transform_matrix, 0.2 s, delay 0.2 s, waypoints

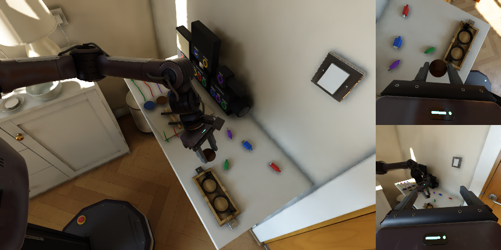R 443 -315 340, 66 74 -11, 75 -65 13, 110. L 592 -16 73, 20 -41 -89, -89 -45 1, 47. Base. Camera 422 -266 662, 21 53 -82, 92 -40 -2
right matrix: -0.025 0.752 0.659 0.443 0.167 -0.646 0.745 -0.315 0.986 0.128 -0.109 0.340; gripper: 0.110
left matrix: 0.407 -0.891 0.202 0.592 -0.793 -0.455 -0.406 -0.016 0.453 0.005 -0.891 0.073; gripper: 0.047
base: 0.000 0.000 0.000

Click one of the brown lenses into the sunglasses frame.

right matrix: -0.026 0.752 0.658 0.444 0.167 -0.646 0.745 -0.315 0.986 0.129 -0.109 0.340
left matrix: 0.226 -0.967 0.114 0.572 -0.861 -0.253 -0.442 -0.124 0.456 0.001 -0.890 0.061; gripper: 0.044
